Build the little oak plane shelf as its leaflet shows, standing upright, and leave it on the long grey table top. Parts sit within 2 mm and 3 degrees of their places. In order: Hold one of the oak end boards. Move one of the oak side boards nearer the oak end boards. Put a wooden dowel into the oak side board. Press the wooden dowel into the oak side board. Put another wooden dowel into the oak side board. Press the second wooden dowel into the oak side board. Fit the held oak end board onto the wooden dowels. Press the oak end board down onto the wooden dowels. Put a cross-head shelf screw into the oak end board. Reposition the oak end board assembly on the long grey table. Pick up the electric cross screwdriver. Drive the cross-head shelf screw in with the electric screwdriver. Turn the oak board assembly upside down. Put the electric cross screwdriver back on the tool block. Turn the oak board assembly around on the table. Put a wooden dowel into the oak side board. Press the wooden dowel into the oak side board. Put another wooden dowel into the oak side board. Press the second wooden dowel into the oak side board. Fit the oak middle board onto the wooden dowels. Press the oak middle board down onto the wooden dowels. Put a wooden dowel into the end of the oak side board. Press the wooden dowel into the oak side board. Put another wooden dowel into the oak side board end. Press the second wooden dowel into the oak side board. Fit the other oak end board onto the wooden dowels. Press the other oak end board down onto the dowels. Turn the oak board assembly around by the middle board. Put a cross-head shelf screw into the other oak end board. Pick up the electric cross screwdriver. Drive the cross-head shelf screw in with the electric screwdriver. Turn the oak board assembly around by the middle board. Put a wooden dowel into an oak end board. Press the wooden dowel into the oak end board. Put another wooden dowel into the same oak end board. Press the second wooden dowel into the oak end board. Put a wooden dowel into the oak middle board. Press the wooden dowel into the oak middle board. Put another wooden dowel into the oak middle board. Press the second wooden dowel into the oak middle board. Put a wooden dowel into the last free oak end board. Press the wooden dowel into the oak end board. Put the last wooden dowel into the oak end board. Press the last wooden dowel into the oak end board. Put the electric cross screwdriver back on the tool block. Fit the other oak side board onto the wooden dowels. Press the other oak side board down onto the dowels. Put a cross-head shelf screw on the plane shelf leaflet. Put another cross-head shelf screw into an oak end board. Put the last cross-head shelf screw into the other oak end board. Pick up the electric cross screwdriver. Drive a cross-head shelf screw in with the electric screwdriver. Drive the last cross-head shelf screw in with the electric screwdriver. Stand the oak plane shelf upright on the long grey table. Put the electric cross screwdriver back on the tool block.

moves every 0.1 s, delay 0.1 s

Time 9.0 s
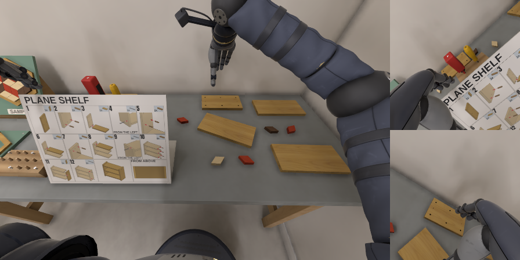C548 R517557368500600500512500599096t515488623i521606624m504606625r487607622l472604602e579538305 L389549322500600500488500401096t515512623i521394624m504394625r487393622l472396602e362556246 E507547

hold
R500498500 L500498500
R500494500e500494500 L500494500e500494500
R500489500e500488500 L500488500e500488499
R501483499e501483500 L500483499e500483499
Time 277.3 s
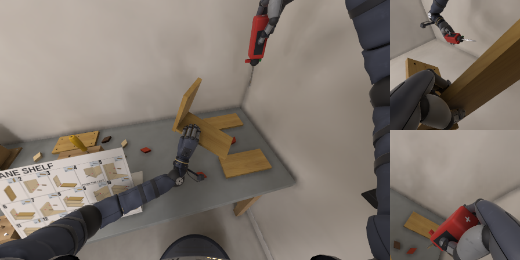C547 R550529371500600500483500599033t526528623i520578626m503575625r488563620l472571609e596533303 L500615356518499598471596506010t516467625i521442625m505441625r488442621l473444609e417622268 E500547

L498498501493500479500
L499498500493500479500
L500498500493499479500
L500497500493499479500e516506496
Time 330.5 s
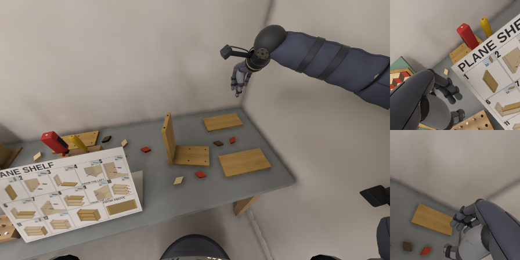C547 R541575373499600500497500600031t515523624i521570626m504570625r487570621l472572610e605536298 L329610279500600500525500403015t515469625i523438625m506438625r490460566l479461559e374546189 E500547

L482551502500496500500
L482551503500496501500
L483549503500497501500
L485542502500497501500
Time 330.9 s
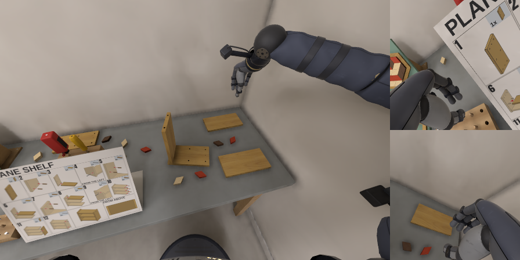C547 R541574373500600500497500600031t515523624i521570626m504570625r487570621l472572610e606536298 L321633280501600500531500405015t515469625i523438625m506438625r490460566l479461559e369553198 E500547

L488533502500497501500
L493518501
hold
hold
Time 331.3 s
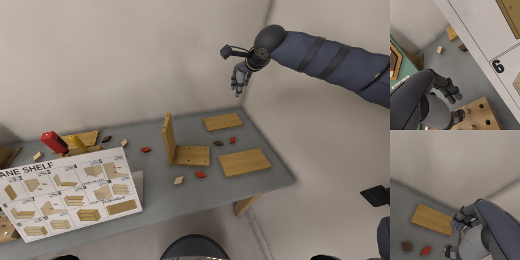C547 R541574373500600500497500600031t515523624i521570626m504570625r487570621l472572610e606536298 L316647281500600500534500406015t515468625i523438625m506438625r490460566l479461559e367560205 E500547

hold
hold
hold
L501501500
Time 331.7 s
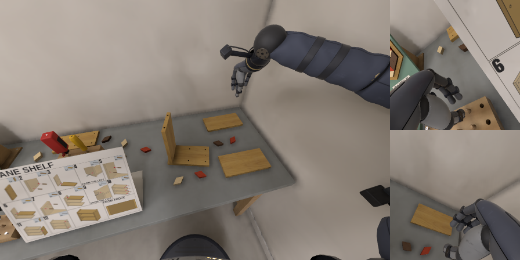C547 R541574373500600500497500600031t515523624i521570626m504570625r487570621l472572610e605536298 L316647281500600500534500406015t515469625i523438625m506438625r490460566l479461559e366560205 E500547

hold
hold
L500501499
L502508496
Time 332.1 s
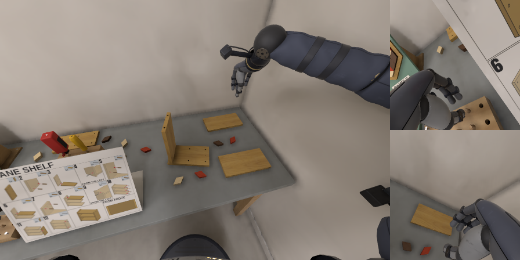C547 R541574373500600500497500600031t515523624i521570626m504570625r487570621l472572610e605536298 L316648281500600500534500406015t515469625i523438625m506438625r490460566l479461559e366560205 E500547

L504514494
L503516495
L501514498
L500508500
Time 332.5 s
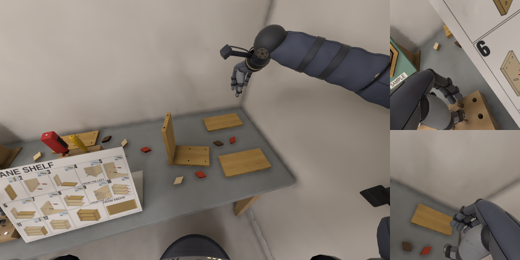C547 R541574373500600500497500600031t515523624i521570626m504570625r487570621l472572610e605536298 L317653279500600500534500406015t515469625i523438625m506438625r490460566l479461559e367562205 E500547

L500502500
hold
hold
hold
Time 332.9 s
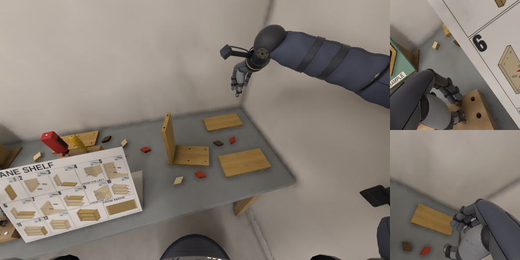C547 R541574373500600500497500600031t515523624i521570626m504570625r487570621l472572610e605536298 L317654279500600500534500406015t515469625i523438625m506438625r490460566l479461559e367564205 E500547

Lt500496500i500503500m500503500
Lt500494500i500505500m500504500
Li500505500m500504500
Lt500493499i500505500m500504500
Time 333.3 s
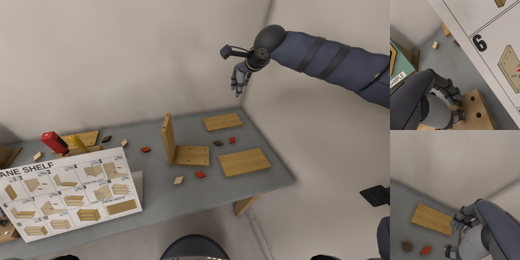C547 R541574373500600500497500600031t515523624i521570626m504570625r487570621l472572610e605536298 L317654279500600500534500406009t515466625i524442625m506441625r490460566l479461559e367564205 E500547

Lt500494499i500505500m500504500
Lt500494500i500506500m500505500
Lt500495500m500505500
Lt500498499i500501499m500500499
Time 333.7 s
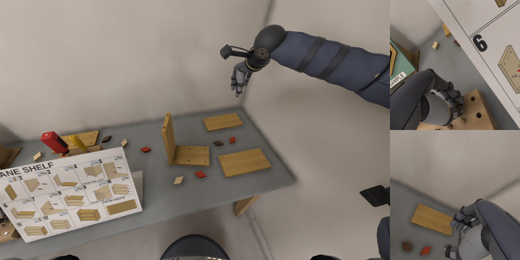C547 R541574373500600500497500600031t515523624i521570626m504570625r487570621l472572610e605536298 L317654279500600500534500406000t515461625i524447626m506445626r490460566l479461559e367564205 E500547

Lr500500499l500500499
Lr500500498
hold
hold
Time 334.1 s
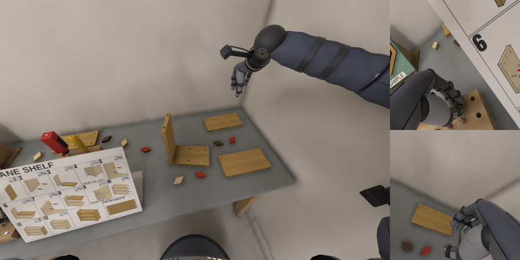C547 R541574373500600500497500600031t515523624i521570626m504570625r487570621l472572610e605536298 L317654279500600500534500406000t515461624i524447625m506444625r490460565l479461558e367564205 E500547

L500497500
L500493500
L500490500i499502500m500501500l500500499
L500489500r500499499
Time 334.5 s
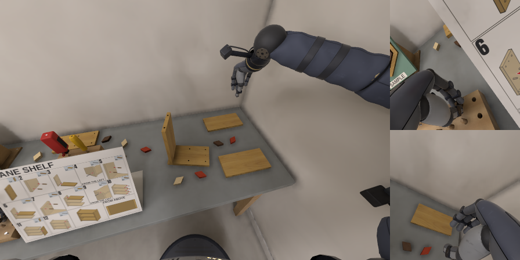C547 R541574373500600500497500600031t515523624i521570626m504570625r487570621l472572610e606536298 L317653278500600500534500406000t515461624i524447625m506444625r490460564l479461558e367563204 E500547

L501485502500501500500
L501481506500503500500
L501474516500509500500
L501467527500515499500
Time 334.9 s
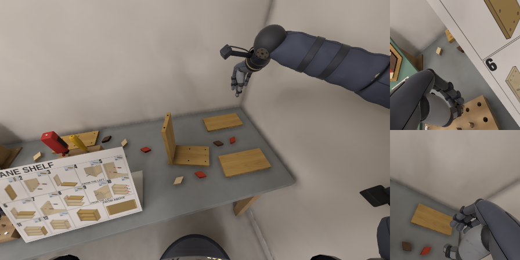C547 R541574373500600500497500600031t515523624i521570626m504570625r487570621l472572610e605536298 L317645280500600500530500405000t515461624i523448626m506445625r490459563l478461557e367560203 E500547

R500500500 L501462533500518499500
L502461535500519500500
L502461535500519500500
L502461534500518500500
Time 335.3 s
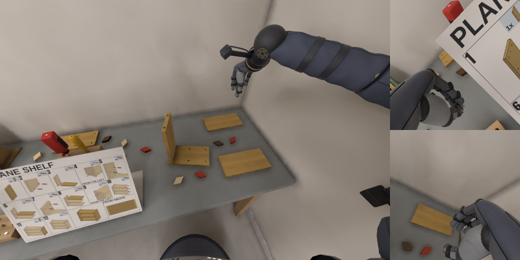C547 R541574373500600500497500600031t515523624i521570626m504570625r487570621l472572610e606536298 L318629295500600500503500400000t515461624i523448626m506445625r490459563l478461557e364559210 E500547

L502461534500518500500
L503461535500519500500
L505461535500519500500
L508462536500518500500
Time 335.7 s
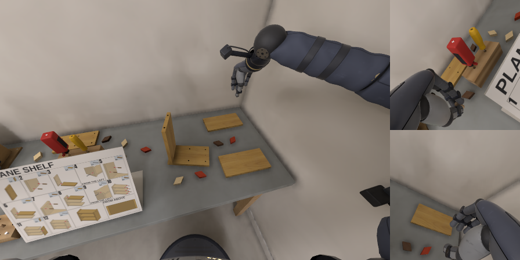C547 R541574373500600500497500600031t515523624i521570626m504570625r487570621l472572610e606536298 L319611310500600500475500403000t515461624i523448626m506445625r490459563l478461557e361556226 E500547

L518467535500514500500
L530473533500511500500
L540482529500506500500
L546490524
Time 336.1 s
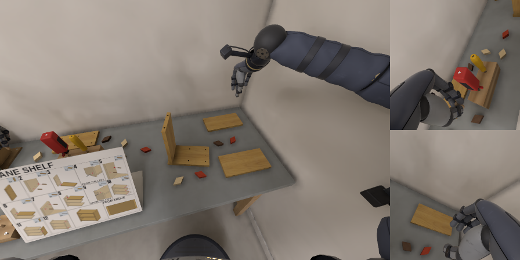C547 R541574373500600500497500600031t515523624i521570626m504570625r487570621l472572610e606536298 L329598325500600500456500410000t515461624i523448626m506445625r490459563l478461557e361551241 E500547

L549496521500499500500
L550498520500498500500
L551498519500498500500
L551498520500498500500
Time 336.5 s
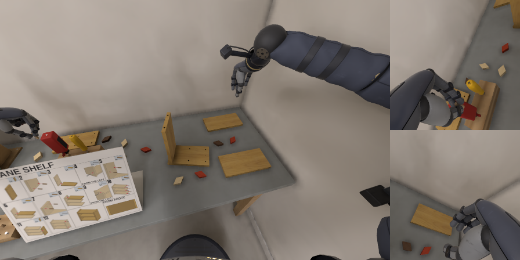C547 R541574373500600500497500600031t515523624i521570626m504570625r487570621l472572610e606536298 L351596335500600500457500410000t515461624i523448626m506445625r490459563l478461557e361552240 E500547

L551499520500498499500
L551498520500498499500
L551498520501498500500
Re500501500 L550498519501497500500e503491518
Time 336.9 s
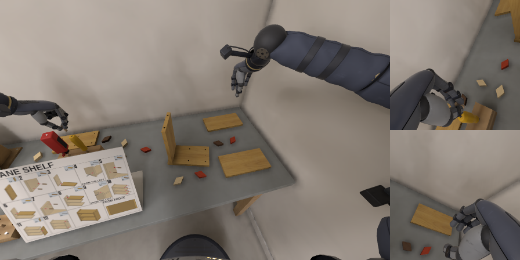C547 R541574373500600500497500600031t515523624i521570626m504570625r487570621l472572610e605536298 L374595344500600500460500409000t515461624i523448626m506445625r490459563l478461557e361551244 E500547

L551498519
L551497520500498500500
L551500519499498500500
L551498520500498499500
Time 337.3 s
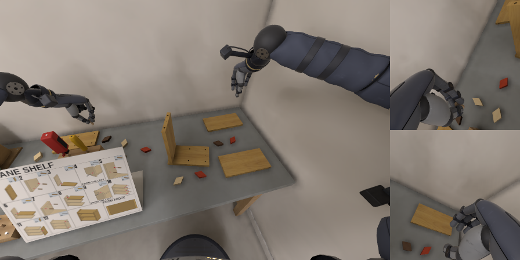C547 R541575373500600500497500600031t515523624i521570626m504570625r487570621l472572610e605536298 L396595353499600499463499407000t515461624i523448626m506445625r490459563l478461557e363547253 E500547

L550498520501497499500
L550498520501497500500e515488534
L551498520500498500500e519486537
L551498519500498500500e522487537
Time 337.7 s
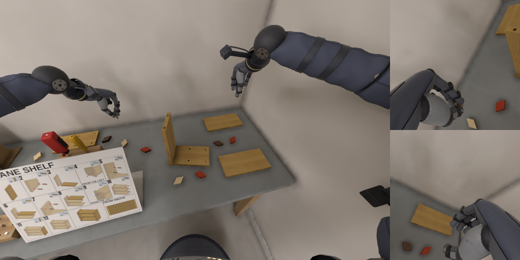C547 R541575373500600500497500600031t515523624i521570626m504570625r487570621l472572610e606536298 L419594362500600500466500406000t515461624i523448626m506445625r490459563l478461557e369543268 E500547

L551498519500498500500e525489537
L551498520501498500500e528491537
L550499520501498500500e531492536
L550498519500498500500e534491534
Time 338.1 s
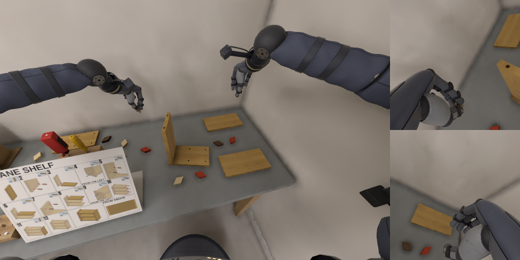C547 R541575373500600500497500600031t515523624i521570626m504570625r487570621l472572610e605536298 L441593371500600500469500405000t515461624i523448626m506445625r490459563l478461557e380537285 E500547

L550499519500497500500
L551501519501496500500
L551507517501495500500
L549515514500493500500e543500526
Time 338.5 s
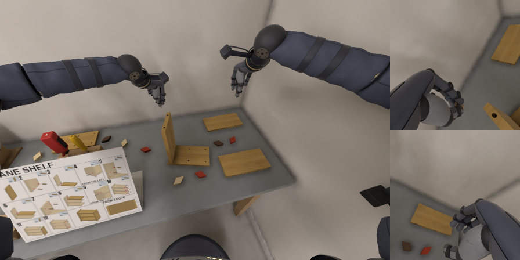C547 R541574373500600500497500600031t515523624i521570626m504570625r487570621l472572610e605536298 L464593379500600500474500403000t515461624i523448626m506445625r490459563l478461557e396535299 E500547

L546524510501490500500
L543530506501488500500
L538537501500487500500
L531542496501486500500
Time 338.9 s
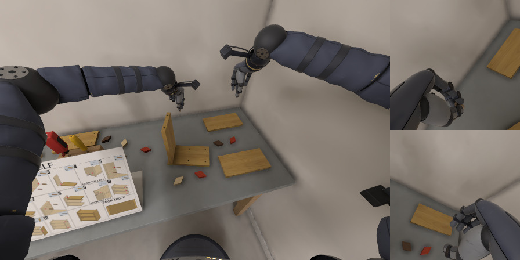C547 R541574373500600500497500600031t515523624i521570626m504570625r487570621l472572610e605536298 L484605383500600499490499401000t515461624i523448626m506445625r490459563l478461557e415537310 E500547

L522546489501486500500e529520510
L514548482501486500500e523520507
L507548477500486500500e514524504
L502548475500487499500e510525503
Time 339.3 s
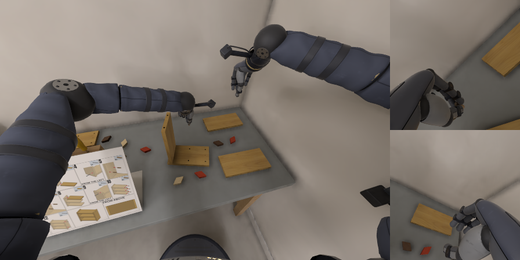C547 R541574373500600500497500600031t515523624i521570626m504570625r487570621l472572610e605536298 L493625377500600500511500401000t515461624i523448626m506445625r490459563l478461557e429546315 E500547

L500548475500488500500
L500548476500488500500
L501543480500490500500e509536498
L501536486500493500500e505533496
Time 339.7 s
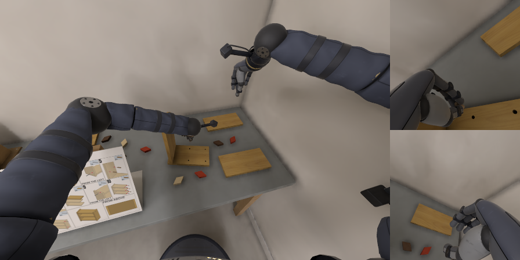C547 R541574373500600500497500600031t515523624i521570626m504570625r487570621l472572610e605536298 L493646367500600500529500404000t515461624i523448626m506445625r490459563l478461557e433558316 E500547

L500521493
L500507498
hold
L500500499
hold
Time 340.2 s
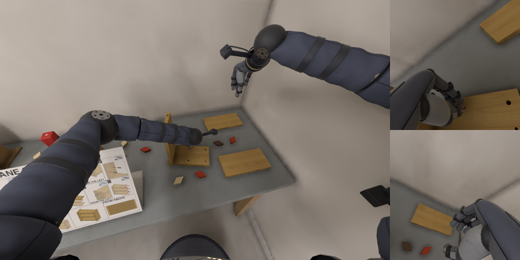C547 R541574373500600500497500600031t515523624i521570626m504570625r487570621l472572610e605536298 L493654364500600500533500406000t515461624i523448626m506445625r490459563l478461557e435568315 E500547

L498500500
L496500500
hold
hold
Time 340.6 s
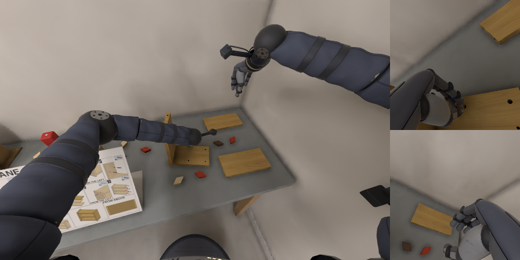C547 R541574373500600500497500600031t515523624i521570626m504570625r487570621l472572610e605536298 L492654364500600500533500406000t515461624i523448626m506445625r490459563l478461557e434568314 E500547

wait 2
L501500501
L501502501
L501503500
L500503499
